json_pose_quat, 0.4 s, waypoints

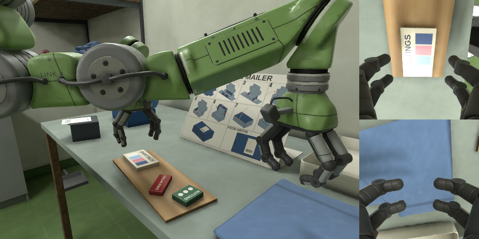R 500 -444 929, 0 0 -100, 1 100 0, 40, tips 19 -28 130, 18 28 131, -18 28 131, -18 -28 131. L 373 2 891, -1 1 -100, -100 -3 1, 88, tips 19 52 147, 18 -52 147, -18 -51 146, -18 52 147. Base. Camera 137 -671 1141, 48 84 -27, 86 -50 -2
{"right": {"position": [0.500, -0.444, 0.929], "rotation": [0.002, -0.003, -1.000, -0.002], "gripper": 0.040, "thumb": [0.019, -0.028, 0.130], "index": [0.018, 0.028, 0.131], "middle": [-0.018, 0.028, 0.131], "ring": [-0.018, -0.028, 0.131]}, "left": {"position": [0.373, 0.002, 0.891], "rotation": [0.000, 0.718, -0.696, -0.005], "gripper": 0.088, "thumb": [0.019, 0.052, 0.147], "index": [0.018, -0.052, 0.147], "middle": [-0.018, -0.051, 0.146], "ring": [-0.018, 0.052, 0.147]}, "base": [0.000, 0.000, 0.000]}

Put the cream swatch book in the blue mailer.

{"right": {"position": [0.500, -0.442, 0.930], "rotation": [0.001, -0.003, -1.000, 0.000]}, "left": {"position": [0.377, 0.000, 0.822], "rotation": [-0.001, 0.721, -0.693, 0.001], "index": [0.018, -0.051, 0.146], "middle": [-0.018, -0.052, 0.146]}}
